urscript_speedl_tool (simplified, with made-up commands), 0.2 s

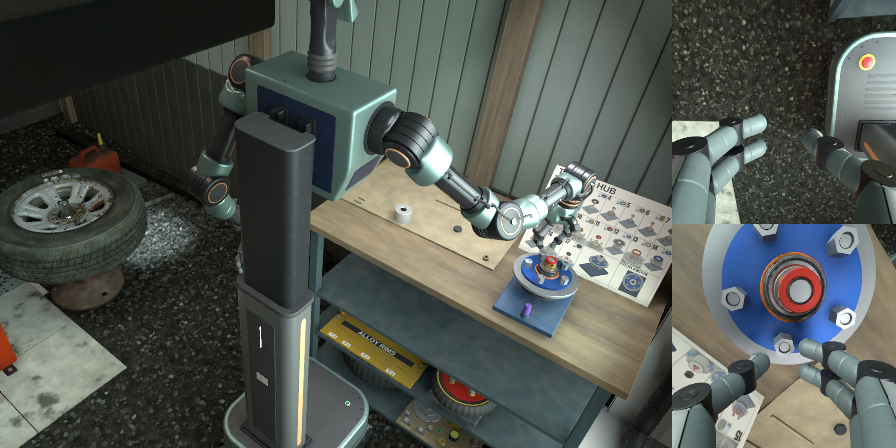R 685 1016 1242, -7 100 -2, -98 -7 -21, 24, tips 0 -21 146, 12 20 146, -12 20 147. L -234 1369 1434, -11 99 6, 73 12 -67, 30, tips 0 24 145, 12 -23 147, -12 -23 147. Base. Camera 2028, 4 62 79, 100 -6 0

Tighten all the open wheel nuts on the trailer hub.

right: speedl(in_tool([-0.004, -0.004, 0.065, -0.05, 0.04, -0.75]), a=5)
right: rq_move(205)
right: set_thumb([0.000, 0.000, 0.000])
right: set_index([0.000, 0.000, 0.000])
right: set_middle([0.000, 0.000, 0.000])
left: speedl(in_tool([0.000, 0.000, 0.000, 0.00, 0.00, 0.00]), a=5)
left: rq_move(195)
left: set_thumb([0.000, 0.000, 0.000])
left: set_index([0.000, 0.000, 0.000])
left: set_middle([0.000, 0.000, 0.000])
set_base([0.000, 0.000, 0.00])
